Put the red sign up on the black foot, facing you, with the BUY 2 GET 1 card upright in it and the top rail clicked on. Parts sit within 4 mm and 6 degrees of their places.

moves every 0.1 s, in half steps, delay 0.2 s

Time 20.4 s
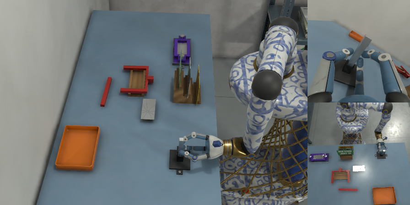C545 R526803497400500500500500600022t500476647i512511644m488511643e588721495

R504498500
R522492500t500501500i502500501m497500501
R540480502502500498500
R545452510505502491500
R536424517508502483500i501500500
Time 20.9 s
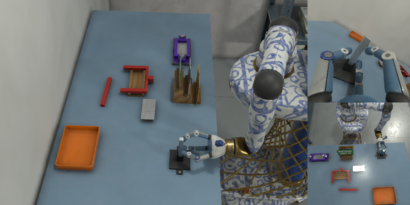C545 R529802497400500500500499600036t500473647i522514646m478513646e589721495

R512408523511500473500
R485406530515500464500
R450428541518498456500
R422456550517496452500
R415484560516494454500
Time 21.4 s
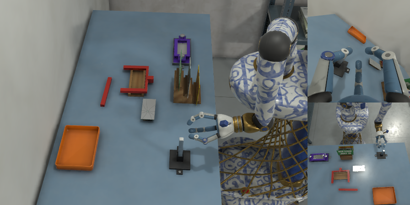C545 R533782503403524500497489599037t500474647i523513647m477513647e589690504

R420500570514494456500
R429510579510494459500
R438514584508494459500
R444516590506492461500
R451518591507492463500
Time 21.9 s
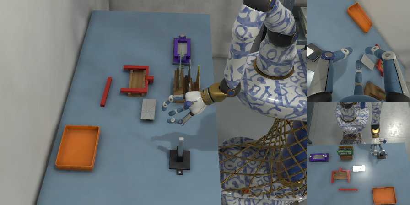C545 R512781521420560501485479597037t500474647i523514647m477513647e578666532

R455520595505492463500
R459520598505494463500
R465520600503494466500
R471518599503494468500
R474518601503494468500
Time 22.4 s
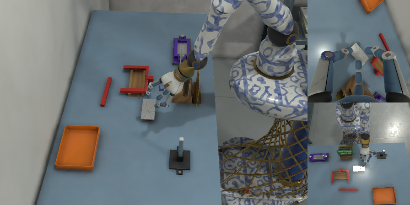C545 R500787546444583501472480594037t500474647i523514647m477513647e570661551

R476518601503492468500
R480520602501492470500
R482518602501494470500
R486518604501494470500
R488520604501494472500
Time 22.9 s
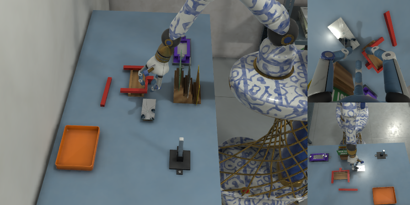C545 R494792574470595500461488591037t500474647i523514647m477513647e560666568

R491520599501494474500
R494518589502494476500
R496516567500496480500
R498514542501498486500
R498510522501498492500
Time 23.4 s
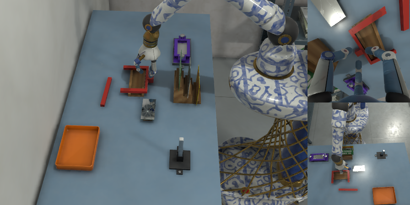C545 R492798600495600500453498588037t500474647i523514647m477513647e550677581

R499504510
hold
hold
hold
hold
hold
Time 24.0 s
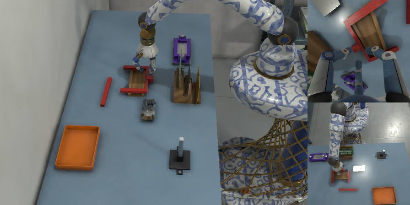C545 R491799604500600500452500588037t500474647i523514647m477513647e547682584

R498518500
R496538500
R496550498
R498554498
R498544500
R500530500
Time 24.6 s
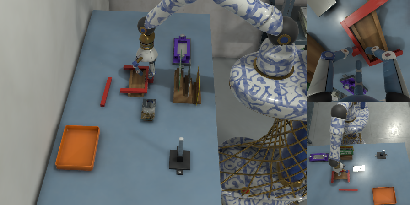C545 R491806604500600500453500588037t500474647i523514647m477513647e545686584

R500514500
hold
R500500500
Rt500503500i497498500m503499500
Rt500509500i493496500m507496500
Rt500512500i489494500m511494500
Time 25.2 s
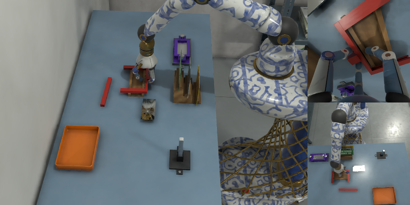C545 R491814604500600500453500588037t500474647i523514647m477513647e542691585

Rt500511500i489494500m510494500
Rt500505497i493496496m507495496
Rt500511492i487493491m516488488
Rt500519487i480489484m524482480
Ri481490487
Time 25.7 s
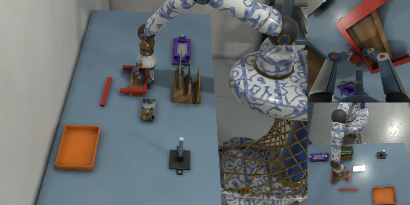C545 R490813604500600500453500588021t500482648i514508647m483512649e542691585

R500498500i483491489m522483484
R500492500
R500482500m521482484
R500470500
R500464500
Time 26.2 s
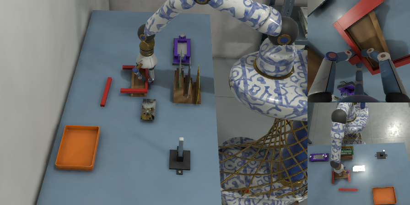C545 R491813604500600500453500588018t500483645i513507644m484511646e543691585

R500466500i483492490m521481484
R500474500
R500486500
Ri484492490m521480484
R500498500
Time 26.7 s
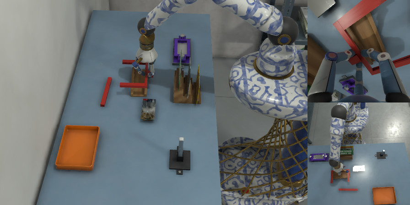C545 R491805604500600500452500588018t500482646i512507644m484510646e545685584

hold
hold
Rm520479483
R501494488500500504500i485493491
R501480468499500510500
R503470443500500516500
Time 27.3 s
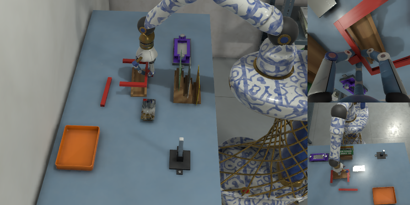C545 R491804604500600500453500588018t500482646i512507644m483510646e545685584

R507466423500498522500
R507464409500498524500t499519489i487493492
R511462403500500524500
R513464400499500526500
R516466400499498530500t499519490i488493493
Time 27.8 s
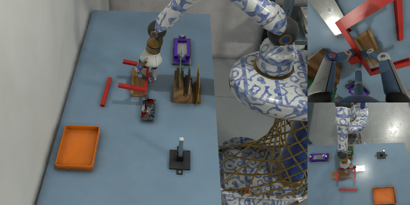C545 R491796585482598500453491588018t500482645i512507644m483509646e553673576

R521466402499498532500
R523466401499498532500
R525468401499500536500
R529470401500500538500t499519490i489494494m521479483
R533472402500500540500e539492428
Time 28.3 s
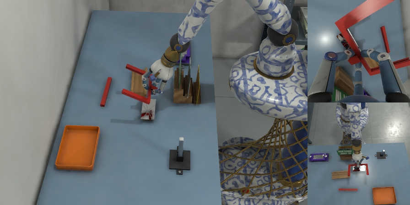C545 R496787558454589499456478587018t500482645i512507644m483509646e565662563

R535474402500500542500
R537476402500500544500
R541478406500502546500t499519489i490494494m521479482
R545482405503502548500t499519489i491494495
R547484405503502550500t499519489
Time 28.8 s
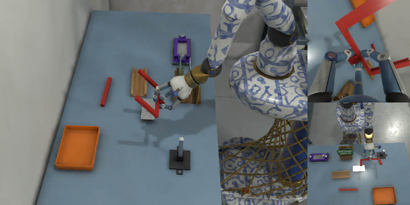C545 R505779532424565499468464588018t500482645i512507644m483509646e575660545

R549490405503504550500t499520489i491495495
R553494404503504552500t499520490
R554504412505504550500t499520490i492495496
R549516423504504546500t499520490
R539524442503504536500t499520489
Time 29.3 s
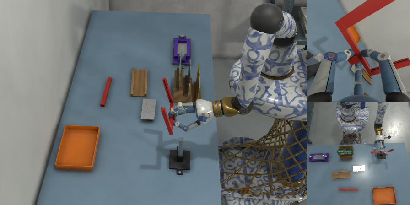C545 R518774506403525502490453588018t500482645i512507644m483509645e583675517

R525528465504502522500t499520489
R511522485503502512500t499520489i493496496
R503514494501500506500t498520489m521479482
Rt498520489
Rt498520489i494496497
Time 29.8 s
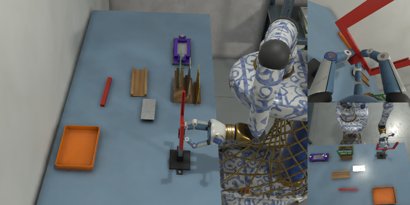C545 R525779496400502506504449586018t500481645i512507644m483508645e589696501

Rt498520489
Rt498520489
Rt498520489
R500502500502500500500t498520489
R500504500504500500500t498520489
R500504500504500500500t498520489
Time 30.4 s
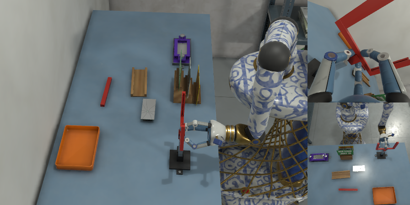C545 R525779496400502505503450586019t500481645i512507644m483508645e590697500

R502504502504500500500t498520489i495496497
R502504502504500500500t498520489
Rt498520489
R500504500t498520489
R500508500t498520489
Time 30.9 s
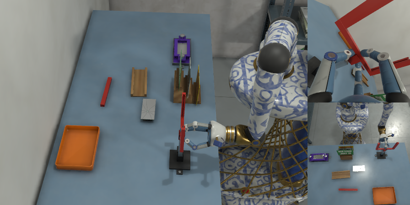C545 R526780496400502505503446584019t500481645i512507644m483508645e590698500

R500512500t498520489
R500514500t498520489
R500518500t498520489
R500520500t498520489
R500520502t498520489
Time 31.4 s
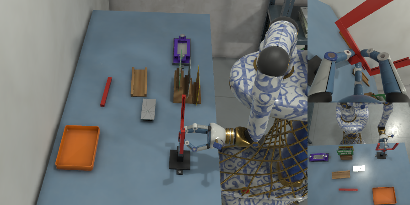C545 R526784496400502505503446584019t500481645i512507644m483508645e589701499

R500518502502498500500t498520489
R500514500t498520489
R500512500t498520489i495496498
R500508500t498520489
Rt498520489
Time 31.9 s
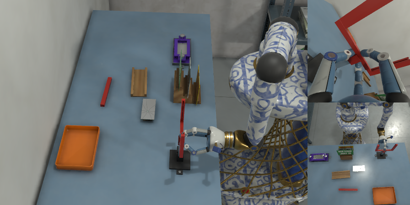C545 R526788496400502505503446584019t500481645i512507644m483508645e589706498

Rt498520489i494495497
R500502500500500498500t498520489
Rt498520489
Rt499510495i497498498m512490492
Rt500501500i500500501m501500500
Rt500499500i501500500m499500500
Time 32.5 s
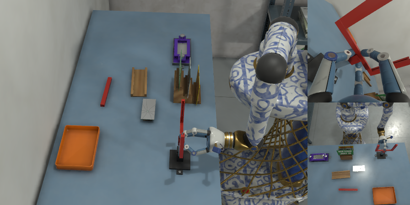C545 R526789496400502505503446584019t500482645i513507645m483509645e589706498

Rt500498500i501500500m499500500
Rt500498499i502501499m498499499
Rt500498500i502501500m498500500
Rt500494500i507504500m495502500
Rt500494501i507504501m495502501
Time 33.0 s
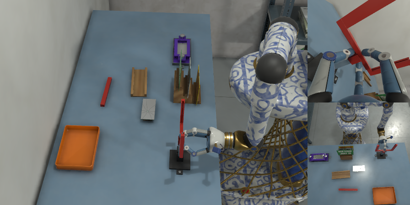C545 R526789496400502505503446584025t500479645i515509645m481511645e589707498

Rt500496501m497502501
Ri503502501
R512496501t500504501i497499501m503498501
R534490499m504498500
R543470492491496489500t500505500i496498500m504497500
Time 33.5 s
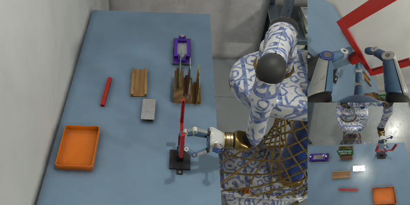C545 R526789496400502505503446584037t500473646i522513646m477513646e589707498

R533442483479492472500t500503499i497498499m504498499
R518426478470488457500t500509496i489493495m512493495
R506424477467486451500t500502499i498498499m503499499
R496424480467486449500t500508497i491494495m509495495
R491426487467488447500t500497502i504503502m495503502
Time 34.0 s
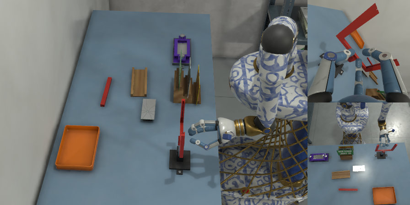C545 R534777491403526495485462591017t500482645i514508644m486508644e591685506

R490428497469488447500t500501500i498499500m502498500
R489434509473488446500t500495503i506504504m494503504
R488442523475490448500
R490448537477492450500
R491456555479494450500t500499500
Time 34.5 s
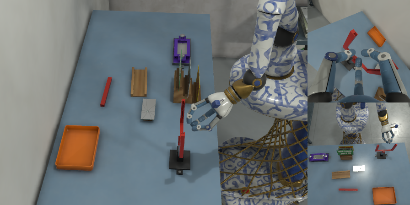C545 R532760490427562473465500594019t500481646i515508646m485508646e593653542

R493464575481496448500
R495474593483496449500
R496484605487500451500
R501496610494504454500
R503502612498506458500
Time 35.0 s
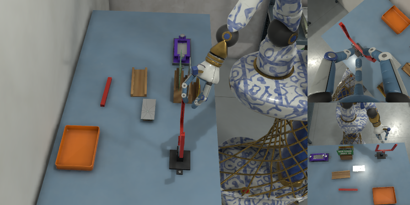C545 R532750508461582457468532589024t500480647i517510647m483510647e606644566

R505508612500510462500
R505514610505512467500
R507518610509516471500
R508520608514520475500
R510522608518526480500
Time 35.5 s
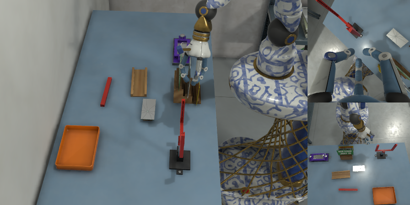C545 R534752537487590459488540591024t500480647i517510647m483510647e604643571

R510524606521530486500
R512526605523536490500
R514530605525542492500
R514532601528546497500
R513532591528548501500
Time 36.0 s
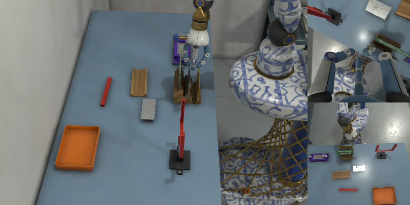C545 R537759566491597476519525595024t500480647i517510647m483510647e603644573

R511528573524542504500
R507522548516532502500
R503514528510520503500
R499508514508510501500
hold
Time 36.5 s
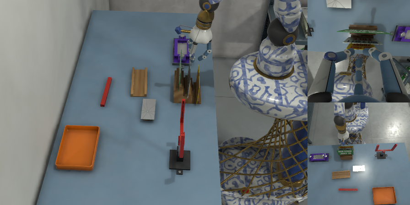C545 R540766585486599498552509585024t500480647i517510647m483510647e602644574

R500500502502502500500
R500500502
hold
hold
R490520505
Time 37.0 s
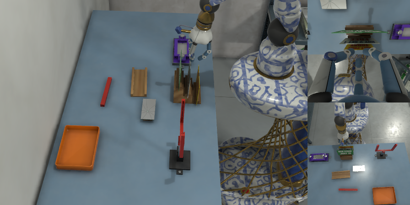C545 R540767587486599501554507584024t500480647i517510647m483510647e602644574

R483544508500498502500
R481566508
R486572503e423528511
R490560501
R494540501
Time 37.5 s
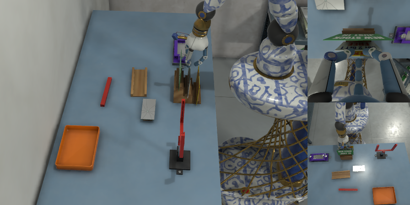C545 R537777588485599501554507584024t500480647i517510647m483510647e591647573

R498518500
hold
R500500500
Rt500503500i497498500m503498500
Rt500505500i495497500m505497500
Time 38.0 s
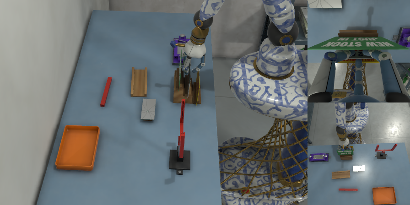C545 R535785588485599501554507584024t500480647i517510647m483510647e581651576

Rt500505500m505497500
Rt500505500i495497500m505497500
Rt500505500i495497500m505497500
Rt500505500i495497499m506497499
Rt500505500i495497499m506497499
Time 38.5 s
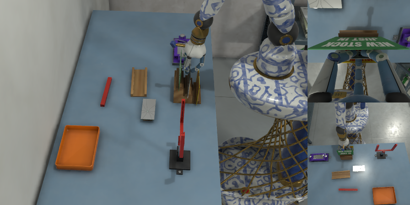C545 R535785588485599501554508584011t500486647i512507647m488506647e581651576

Rt500505500i495497500m501499500
Rt500505500m501500499
Rt500507496i492496495m510494494
Rt500519487i476487480m527485480
Rt500530476i465480462m538478462
R500498500t500532473i462479457m540477455
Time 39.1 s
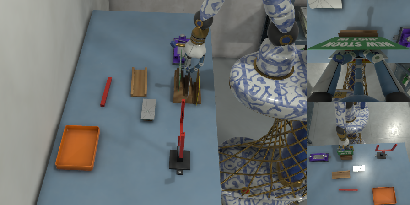C545 R535785588485599501554508584001t500492647i507504647m491505647e581651576

R500492500i463479458m540477456
R500482500
R502472500
R502464500
R502466500t500530475
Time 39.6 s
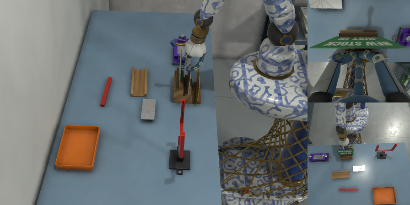C545 R535783588485599501554508584000t500495645i505503645m493504646e583650575

R502474502
hold
R500496500
hold
hold
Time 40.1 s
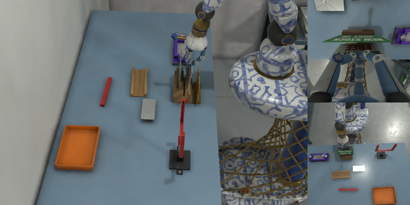C545 R536776588485599501554508584000t500495645i505503645m494505646e590647574

R504484483500502496500
R509468465499502494500
R511454445501502494500
R509448431501502492500
R506446421
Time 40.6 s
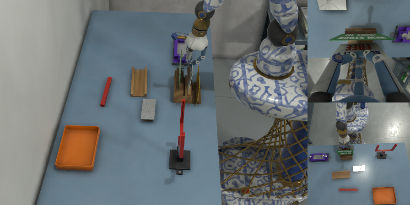C545 R537772584487599501554507584000t500495645i505503645m494505646e594646572

R504444417499502494500
R504444413499502494500
R500444412500502496500
R498446412500502496500
R496446412
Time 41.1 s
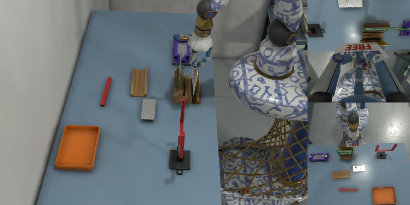C545 R539758563492600502556503583000t500495645i505502645m494505646e606643571

R491448410498500496500
R491450410
R487452409500500496500
R485454409
R481458409
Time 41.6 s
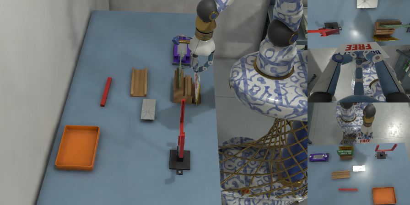C545 R538743539494600502557502582000t500495645i505502645m494505646e607643568

R479460408498502498500
R473466406
R467472407
R464484415500500498500
R463496425
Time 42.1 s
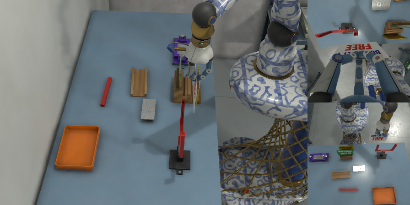C545 R533731514497600502558500582000t500495645i505502645m494505646e599646558

R467508447
R477514470
R487510487
R493506495
hold
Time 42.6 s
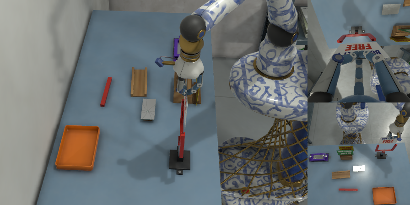C545 R525731497498600503558499582000t500495645i505502645m494505646e588653546

hold
hold
hold
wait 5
R498502500500502498500
R498504500
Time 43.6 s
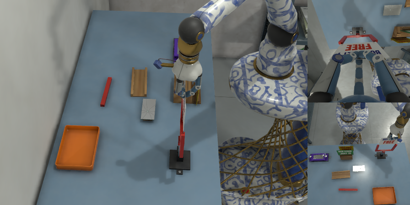C545 R524732496498600502558500582000t500495645i505502645m494505646e587654545

R498506500500502498500
R500504500500502498500
R500506500
R500510500
R502514500
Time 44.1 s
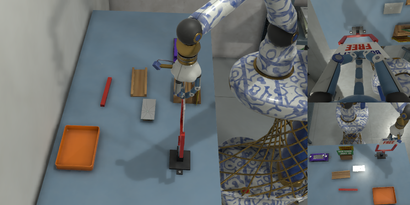C545 R524733496499600502559499581000t500495645i505502645m494505646e586654545

R502516500
R500524500
R500534500
R500546502
R500554500
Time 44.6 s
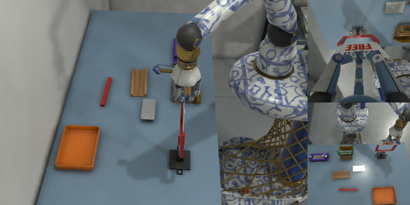C545 R524738496499600502559499581000t500495645i505502645m494505646e586655544

R500558500
R500560500
R500556502
R500546502
R500534500
